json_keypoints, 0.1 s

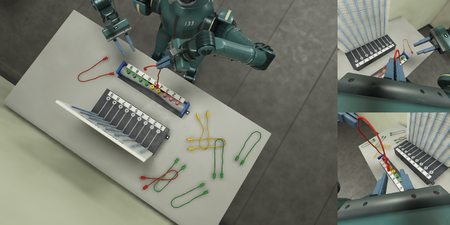R 403 -110 328, 45 65 -61, 82 -57 0, 34. L 427 58 405, 42 -62 -66, -82 -57 1, 4. Base. Camera 674 214 1187, -12 -6 -99, -43 90 0
{"right": {"points": [349.6, -188.4, 401.6, 381.1, -94.8, 328.3, 425.8, -125.7, 328.1]}, "left": {"points": [376.1, 132.1, 483.9, 417.3, 50.9, 404.8, 436.7, 64.4, 404.6]}, "base": [0.0, 0.0, 0.000]}

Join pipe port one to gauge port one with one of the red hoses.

{"left": {"points": [376.1, 132.0, 483.9, 418.7, 51.9, 404.8, 435.3, 63.4, 404.6]}, "base": [-0.5, 0.5, 0.001]}
